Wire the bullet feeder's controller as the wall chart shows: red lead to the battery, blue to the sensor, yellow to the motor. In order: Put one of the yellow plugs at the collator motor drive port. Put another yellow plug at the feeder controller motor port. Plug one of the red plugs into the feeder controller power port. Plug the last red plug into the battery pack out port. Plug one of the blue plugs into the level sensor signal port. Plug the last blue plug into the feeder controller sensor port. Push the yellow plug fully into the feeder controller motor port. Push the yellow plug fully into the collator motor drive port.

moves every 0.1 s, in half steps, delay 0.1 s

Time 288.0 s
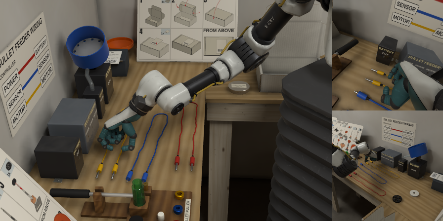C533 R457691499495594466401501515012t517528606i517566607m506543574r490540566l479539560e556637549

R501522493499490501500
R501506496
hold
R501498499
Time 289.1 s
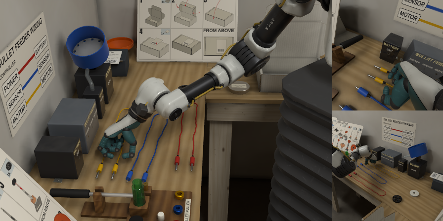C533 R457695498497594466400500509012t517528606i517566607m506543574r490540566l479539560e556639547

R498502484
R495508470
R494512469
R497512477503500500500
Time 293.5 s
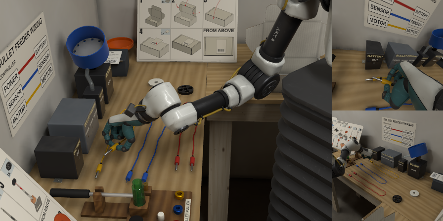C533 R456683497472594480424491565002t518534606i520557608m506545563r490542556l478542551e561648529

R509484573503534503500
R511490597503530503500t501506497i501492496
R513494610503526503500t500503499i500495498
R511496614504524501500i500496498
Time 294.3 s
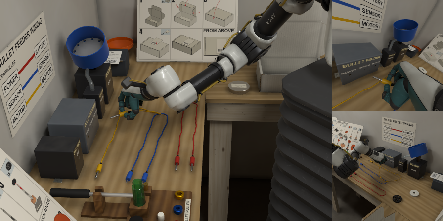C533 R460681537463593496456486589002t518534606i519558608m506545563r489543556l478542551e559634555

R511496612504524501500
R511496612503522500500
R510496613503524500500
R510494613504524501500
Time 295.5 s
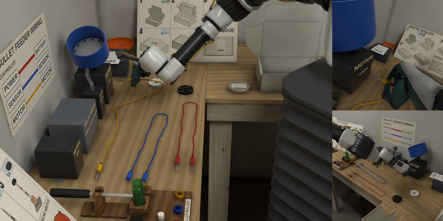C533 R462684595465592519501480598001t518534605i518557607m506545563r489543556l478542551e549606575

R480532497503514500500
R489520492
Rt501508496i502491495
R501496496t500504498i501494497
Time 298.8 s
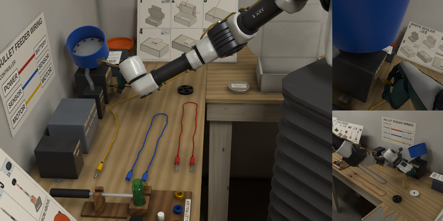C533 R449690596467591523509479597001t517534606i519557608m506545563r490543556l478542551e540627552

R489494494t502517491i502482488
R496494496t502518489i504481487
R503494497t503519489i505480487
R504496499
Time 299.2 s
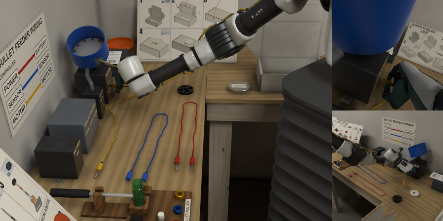C533 R448690596467591523510479597001t517535605i518557608m506545563r490543556l478542551e539627551

R507496498
Rt502518490i504482488
Rt501516491i503483489
Ri504483489
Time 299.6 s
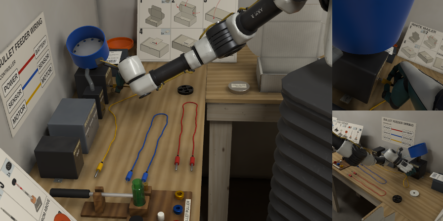C533 R448690596466591523509479597001t518535606i518557608m506545563r490543556l478542551e540626552

Rt502518489i504481487
Rt502519488i504480486
Rt501510495i502489494
R501494499t500500501i501500500
R501492499t500498500i500502500
Rt500495501i500504500
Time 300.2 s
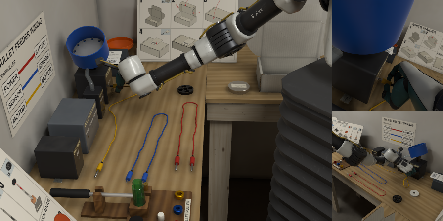C533 R448690596466591523509479597002t518534606i518557609m506545563r490543556l478542551e540626552

R508480500t499491500i499509499m500499503r500499502l500499501
R520460497t499492500i499510499m500500506r501497503l501497503
R525448477500494500500t499498499i499506499m500500506r500499505l500499504
R523450445499484499500i500501500m500500506r500499503l501499503
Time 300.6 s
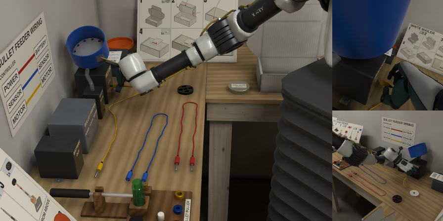C533 R450687596466591523509479597014t517526607i518566608m506544566r490542557l478541552e542624557

R516464412497476497500t500502500m500499505r499501505l501499506
R506480394496470496500i500499500m500499504r500499505
R497492385494468497500m500500503r500499505
R493496384494466497500
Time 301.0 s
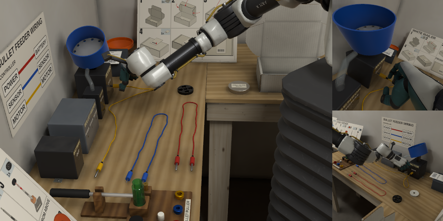C533 R453680581464592517494480598013t517527606i518567608m506543573r490541563l479539558e547617567

R493496384494466497500
R493496384496464499500
R493496387496466499500
R491496386496466499500
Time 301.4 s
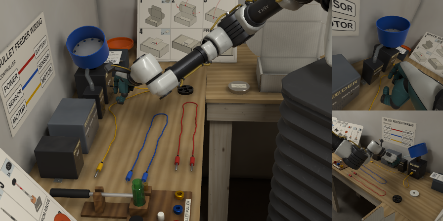C533 R451680557463593505470484594013t517527606i517567608m506544574r490540566l479539559e550624562

R491496386494466497500
R493496387494466497500
R491496386496466499500
R493496387496466499500
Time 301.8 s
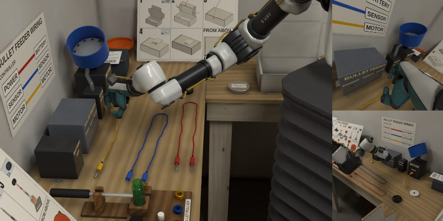C533 R450679534466594493448487585013t517527606i517567608m506544574r490540566l479539559e552634552

R493498390496464499500
R493502398494462497500
R493510418496462496500
R495516442496462496500
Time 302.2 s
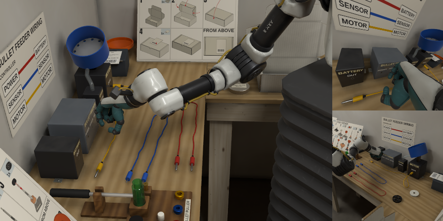C533 R448679514469594484431490572013t517527606i517567608m506544574r490540566l479539559e553642539

R497524463496462496500
R498528479497460494500
R498530484499460496500
R498532487499460496500
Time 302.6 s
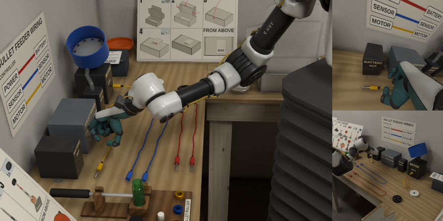C533 R447685502480594473412495547013t517527606i517567608m506544574r490540566l479539559e552642538

R498532490499462496500
R498528493497464494500
R498524493497470497500
R499520496497476497500
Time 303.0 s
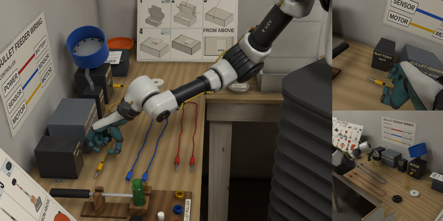C533 R447692499491594468402499522013t517527606i517567608m506544574r490540566l479539559e550640540

R500512497499484499500
hold
hold
hold
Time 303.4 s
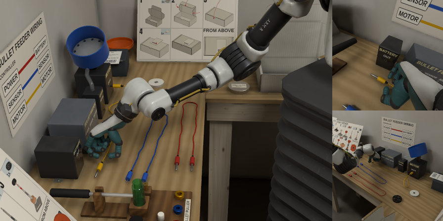C533 R447695499496594466400500510013t517527606i517567608m506544574r490540566l479539559e549639541

R493506487501504499500
R487514476501508499500
R487516476500508500500
R493516485500506500500
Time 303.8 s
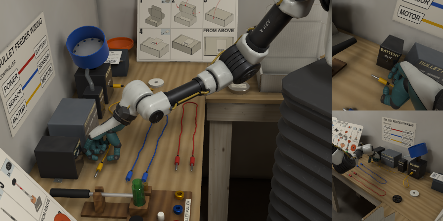C533 R446697497496594467401500512013t517527606i517567608m506544574r490540566l479539559e548641536

R496516493
R494518497
R497516500
R497512500i499503500
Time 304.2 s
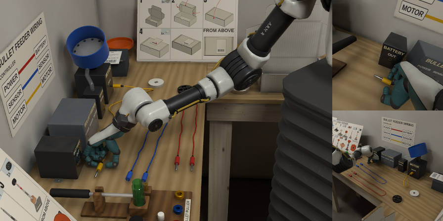C533 R445700495495594467401500515012t517527606i518565607m506544574r490540566l479539559e548642532

hold
Ri499504501
hold
Ri499504501
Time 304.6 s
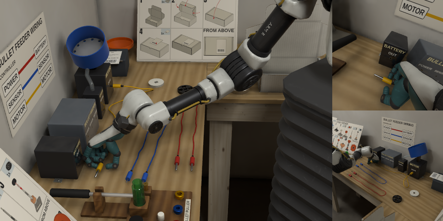C533 R445701495494594467401499515012t517527606i518565607m506544574r490540566l479539559e548643531

Rt500500501
Rt500504501i500496501
hold
Rt500505500i501495500
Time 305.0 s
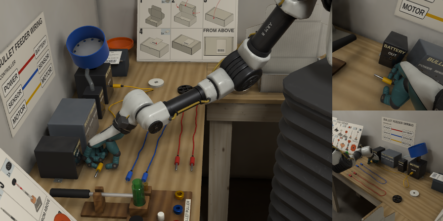C533 R445701495494594467401499515010t518529606i518564608m506544574r490540566l479539559e548643531

Ri501495500
Ri501495500
Rt499498500i500495500
Rt500500499i500499499
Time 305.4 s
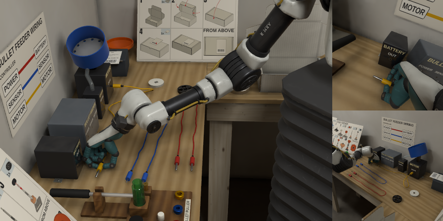C533 R444701495495594467401500515004t518532606i519558608m506544574r490540566l479539559e547642531

Rt500505498i500496497m500500497r500500498l500501498
Rt501510496i501493495r500500497l501500497
Ri502492496m500500497l501500497
R503490500500502500500t501509496i502490496m500500497r500500497l501500497
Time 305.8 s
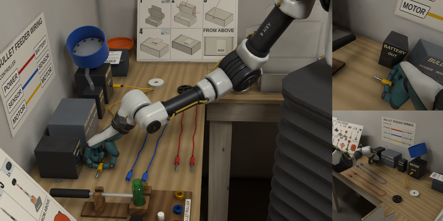C533 R444702495495594467401500515002t518534605i519557606m506544572r490540564l479539557e547642531

R503468500500504500500t501509497m500500497r500500497
R503450500499510499500t501507497i501491496m500500497l500500498
R504452501497520497500t500504499i500495498m500500497r500500497l500500498
R504458501499530496500t500503498i500496498m500500497l500500498
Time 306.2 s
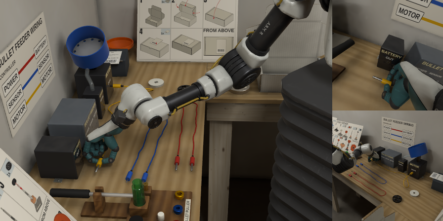C533 R444696495494594466402501520001t518534606i519557607m506544568r490540561l479539554e548642533

R504462501497534494500m500500497r500501497l500501498
R501462501497538494500i501495497m500500497
R501464501497538494500t500505497i501493496r500501498l500501499
R503464503497538494500t501506497i502492496m500501498r500501499l500501499
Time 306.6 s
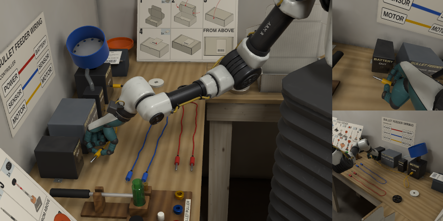C533 R445688496489594466410505544002t518534606i518558608m506544564r490541558l479540552e548642533

R506464506497538494500t500504498i501493497r500501499
R509466511497540494500t501503499i501495498l500501499
R510468515496540496500t501504498i501494497r499501499
R512472525496538496500t501505497i502493496r499501499
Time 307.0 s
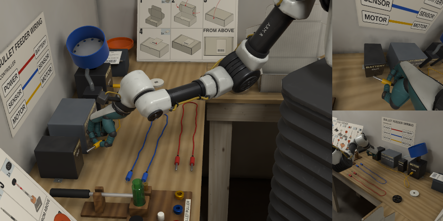C533 R445682498483593468426510567002t518534606i518558608m506545563r490542557l478541551e547643530

R515476537494538494500t500507496i501492495r500502499
R521484553494538494500t500505497i500493496
R528490569496540496500t500503498i500495498
R532494582494540497500
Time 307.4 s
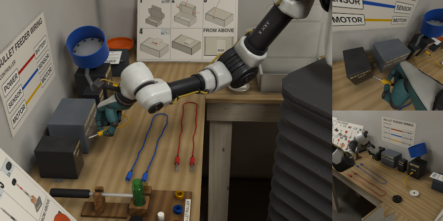C533 R448678507477592469447515584002t518534606i518557608m506545563r490543556l478542551e546641533

R534496586494538497500
R534496589494538497500
R534496589494540497500
R529498582494538497500
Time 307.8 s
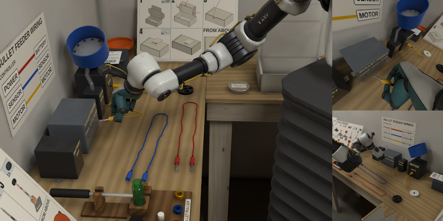C533 R455678525471592473473519594002t518534606i518558608m506545563r490543556l478542551e548633550

R522504572494534497500i501494497
R508520555496532499500i501495497
R492540537496530499500
R483550517496526499500
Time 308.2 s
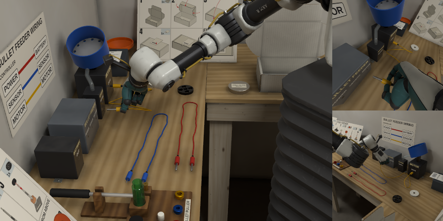C533 R458681539465591477496523597002t518534606i518558608m506545563r490543556l478542551e547622563

R479548505497520500500i501494497
R484534499499512501500t500504498i501493497
R493516499t501506497i502492496
Rt501505498i502493497
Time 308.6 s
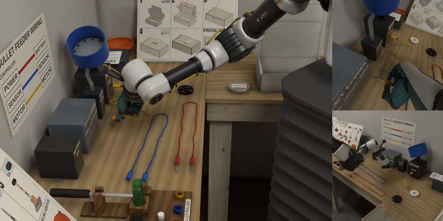C533 R454690541463590479508526596002t518534606i518558608m506545563r490543556l478542551e547631552

Rt501503498i501495497
hold
R500496497500502500500
R491496497500506497500
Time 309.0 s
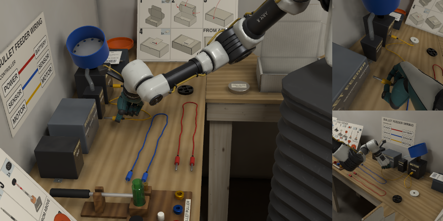C533 R454690541462590479508525596002t518534606i519558608m506545563r490543556l478542551e547631552

R483498497500510497500
R477498497500508497500
R475496500500506500500
R476496502
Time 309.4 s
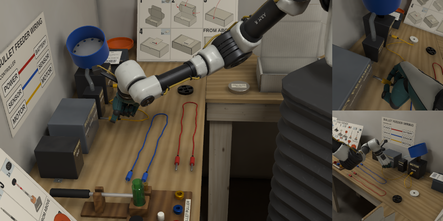C533 R450690541463591481514526596002t518534606i518558608m506545563r490543556l478542551e543633547

R480498500
R489496500500500500500
hold
hold
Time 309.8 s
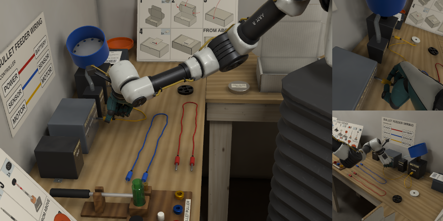C533 R446690541463591481515526595002t518534606i518558608m506545563r490543556l478542551e540633543

hold
R501496499
Rt500504498i501494497
R494496497t500507496i501491495
R489496497i502491495
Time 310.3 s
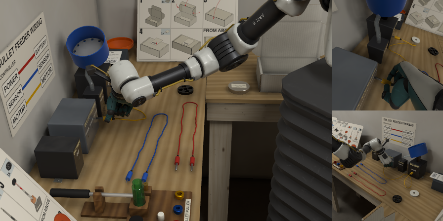C533 R446690541463591481515526595002t518534606i518558608m506545563r490543556l478542551e540633543

R486494497t501509496i502490495
R487494499
R486494497t501510495i502488493
R484494496t502512494i503486492
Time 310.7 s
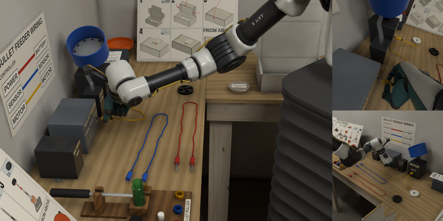C533 R444690542463591481515526595002t517534606i518557608m506545563r490543556l478542551e538633541

R487494496t502514493i503484491
R490494496t503516491i504483489
R496494496t504518490i504481488
R500496497t504519489i504481487
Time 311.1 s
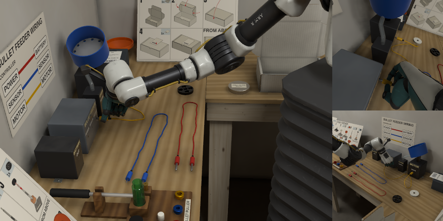C533 R443690542463591481515526595001t517535605i518557608m506545563r490543556l478542551e537633539

R504496499
R504496499
R504496499
Rt502515491i503484490m500500499
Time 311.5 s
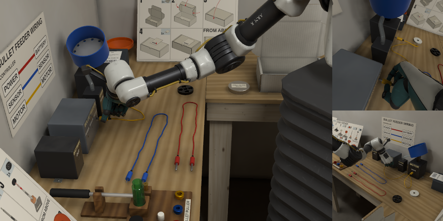C533 R443690542463591481515526595001t518535606i519557608m506545563r490543556l478542551e537633540

Rt502511495i502488494m500501498r499500499l500501499
Rt502508496i502490495m500501499
R503496497
Rt501508496i500490494m500500501l500500501
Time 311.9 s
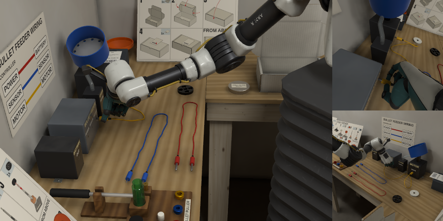C533 R443690542463591481515526595002t519534606i521557608m506546561r490543555l478542550e538633540

Rt500503499i500496498
R501494499t499499500i500501500m500500499l501500500
Rt500497500i501503500m500500499l501500500
R504492499t500495500i500504499
